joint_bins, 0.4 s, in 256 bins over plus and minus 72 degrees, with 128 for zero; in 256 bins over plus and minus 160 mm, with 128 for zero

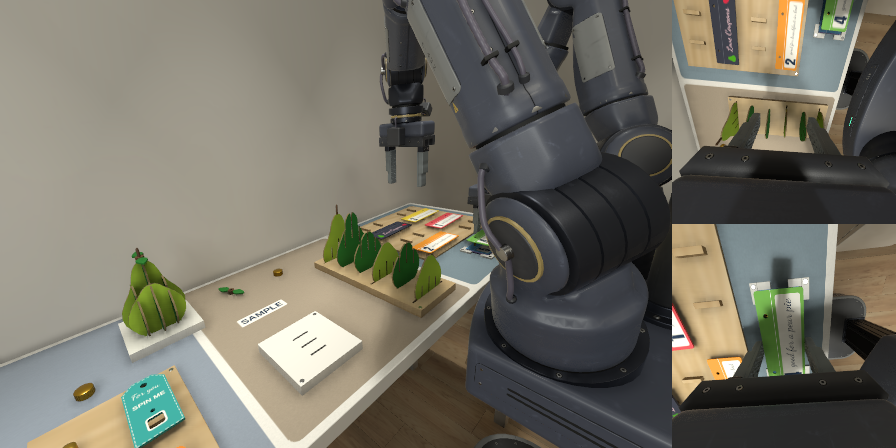R joints -25 23 -36 136 -17 23 -83, 299 -243 31, 0 0 -100, -100 0 0, 58. L joints -28 31 15 94 -24 71 -37, 398 -12 206, 0 0 -100, -100 -1 0, 67. Torso joints 506. Base. Camera -4 543 343, 72 -61 -32, -66 -74 -8

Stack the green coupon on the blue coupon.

131 131 129 129 129 124 127 111 128 128 128 128 128 128 128 155 128 128 128 128
